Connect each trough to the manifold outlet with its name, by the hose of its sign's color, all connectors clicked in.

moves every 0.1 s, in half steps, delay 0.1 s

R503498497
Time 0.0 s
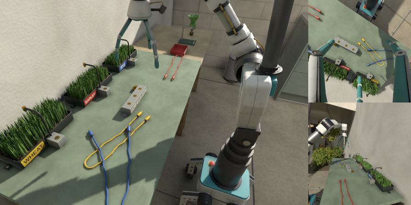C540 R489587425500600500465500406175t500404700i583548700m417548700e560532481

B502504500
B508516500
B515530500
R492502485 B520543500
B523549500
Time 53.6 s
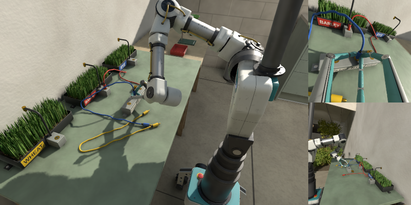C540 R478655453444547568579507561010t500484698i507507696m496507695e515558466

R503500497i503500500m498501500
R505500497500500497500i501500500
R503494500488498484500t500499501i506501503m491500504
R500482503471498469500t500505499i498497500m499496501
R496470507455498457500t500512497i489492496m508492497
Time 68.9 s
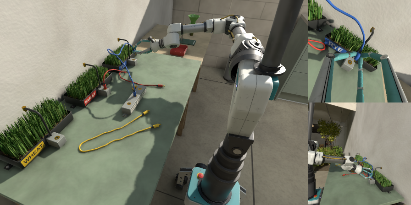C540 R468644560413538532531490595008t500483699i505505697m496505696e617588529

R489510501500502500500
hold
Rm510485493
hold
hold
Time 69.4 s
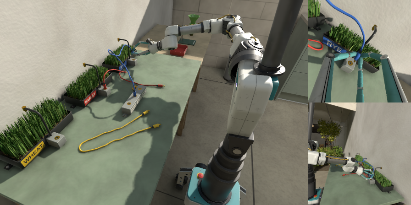C540 R466647560413537533532490594007t500483699i505505697m496505696e613588530

hold
hold
R500496494
hold
hold
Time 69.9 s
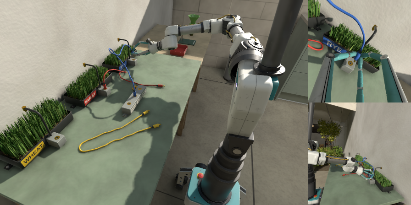C540 R466646560413537533532490594007t500483699i505505697m496505696e613588530

hold
hold
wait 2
R503500497m509484493
R501506496499500501500t500525491i482484489m514482491
R499514492496502502500t500526490i481483488m515481490
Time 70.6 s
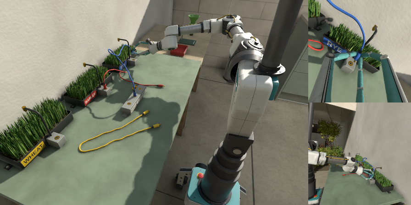C540 R466647560413537533532490594007t500483699i505505696m496505696e613588530

R498520490496502502500
R497520492496502502500i481483489
R496520496
R494518500
R496514502
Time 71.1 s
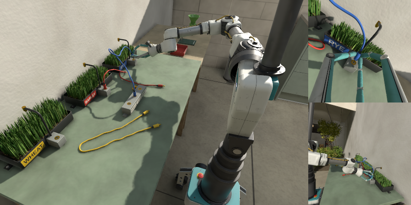C540 R465651559413537533532493594007t500483699i504504696m496505696e612589530

R500510500
R505506497496502499500
R510502495491504498500
R513502498486506498500
R517504499484506500500
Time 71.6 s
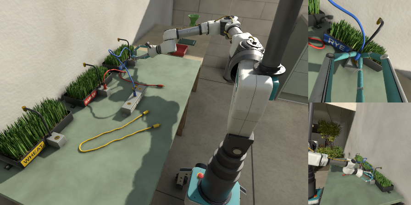C540 R465653560414539533534495594007t500483699i505504696m496505696e611590530

R518506497483508501500
R518508497484508500500
R515512498i481484489m514480490
R510516498
R508516499499500499500
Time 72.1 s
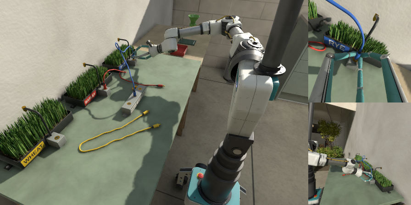C540 R467653559415541532538505592006t500483699i505504696m497504696e612589530

Ri481485490m512481491
hold
hold
hold
hold
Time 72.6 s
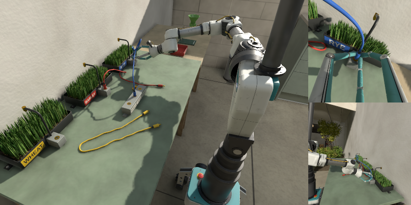C540 R467654559414541532537506593006t500483699i505503696m497504696e612590530

hold
hold
Ri482485490m511480491
hold
hold
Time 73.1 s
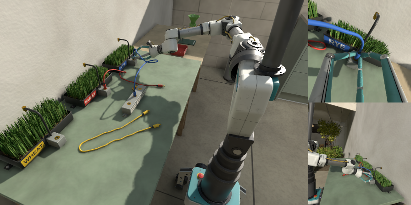C540 R467654559414541532537506593006t500483699i505503696m497504696e612590530

hold
R504506501
hold
R503506503
R503508503
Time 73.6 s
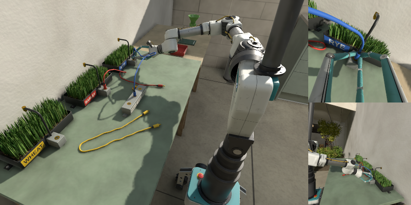C540 R467654560414541532537506593006t500482699i505503696m496503696e612590530

R504512501
hold
hold
Ri483486491m510480492
hold
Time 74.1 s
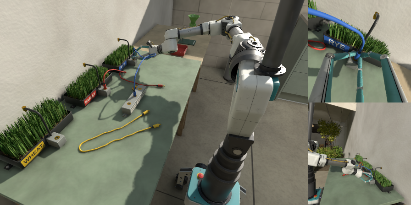C540 R467654560414541532537506593006t500482699i505503696m496503696e612590530

hold
hold
R503506500501500496500t500518494i489490494m508490495
R501502499t500504499i497498499m502497499
R501498499t500499500i501500500m499500500
R503494497t500499500i501501500m498500500
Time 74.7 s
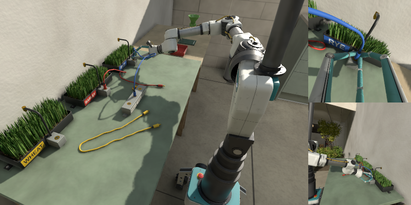C540 R467654560415541532537505593007t500481699i505503696m496504696e612590530

R500488497495500488500t500499500i501501500m498501500e487480502
R499482499491502476500e479466503
R494476500488502468500e469464502
R496476499488500465500t500501499e466472502
R493476496483500456500e449472500
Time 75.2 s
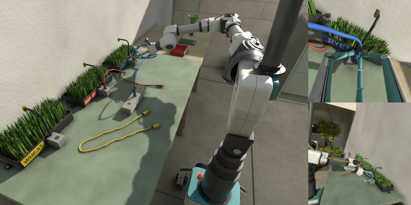C540 R467653560420551531539505592012t500478700i507504697m494505696e610586530

R490472496477500442500
R484466494472502432500
R483466493470502428500
R484466491470502428500t500502500
R484470491471502430500
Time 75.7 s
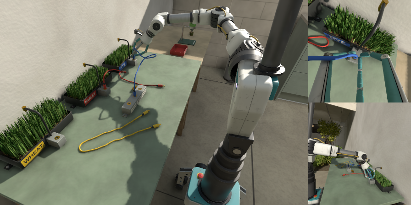C540 R467650561448583521542503591012t500479699i507504697m494505696e591577529

R484474491476502439500
R487480491481502452500
R493484493486502464500i504502501m496502501
R496488496490502469500i507504502m492503502
R496490499491502471500t500501500i507504502m492504502
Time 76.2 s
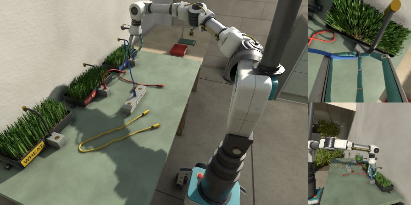C540 R466647559487599505543501590012t500480699i508505697m493505696e558573519

R494492495493500478500t500501501i505503502m494503503
R497494492496500486500t500501501i503502501m496502502
hold
hold
R507496495i501500500
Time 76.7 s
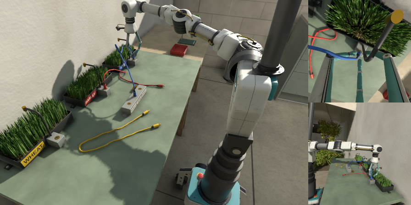C540 R465646558501600500543500590024t500482700i516509699m484510700e540578508

hold
Rt500499500
hold
Rt500501500m500499500
R504498493t500506500i495497500m504497500
R505500491i491495500
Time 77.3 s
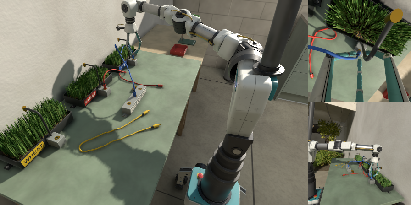C540 R465646559502600500543499590025t500482700i517509699m484509700e540578508

R505502488t500506500i496498500m505498500
R506504490t500505500i496498500m505498500
R505504488t500502499i498499499m502499499
R506504490t500508497i488493496m510494496
Rt500501500i499499500m501499500
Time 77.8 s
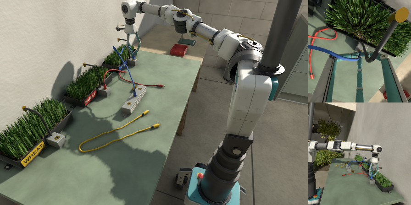C540 R465647558502600500543499590008t500490699i508505699m491506699e541578509

Rt500506499i495497498m507496498
Rt500512496i486492494m515491494
Rt500516493i481489491m520488491
Rt500513495i485491493m516490493
Rt500510496i488493495m513492495
Rt500509497i490494496m511493496
R505500497
R507500501t500508497i491494496m510493496
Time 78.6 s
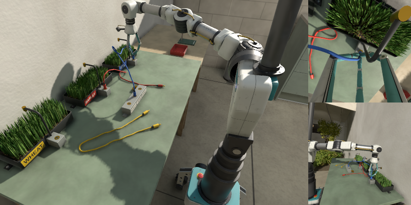C540 R466647557501600500543499590004t500492699i506504698m492505699e542577509

Rm510494496
R506502502i491495497
R506504500
R505506497t500509497i490494496m511493496
R505510497
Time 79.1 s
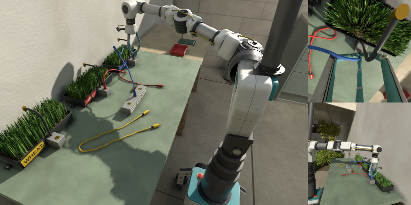C540 R466648558501600500544499590004t500492699i506504698m492505699e541578509

R505514497
R504520498
R504526498
R506530500
R506534500
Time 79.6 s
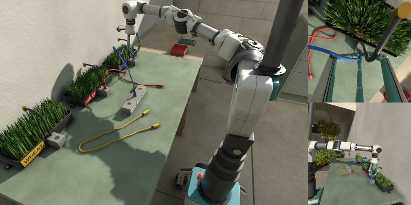C540 R466648558501600500544499590004t500492698i506504698m492505698e541579509

R506536500t500511497i488493495m513492495
R504538501t500513496i485492494m516490494
R506532500t500513495i483491493m517489493
R506534500t500514495i482490492m518488493
R506534500t500514495m519488493
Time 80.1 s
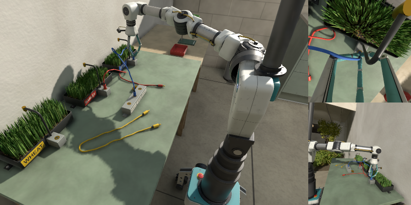C540 R466650558500600500544500590003t500493698i507503698m493506697e541580509

Rt500517493i477487489m523485490
Rt500520492i475486488m525484489
Ri474485487m526483488
Rt500523491i471484485m529482486
Rt500523490m530481485
R506526500t500520492i474486487m526483488
R507516498t500517494i477488490m523485491
R507508498t500516495i479489492m521486492
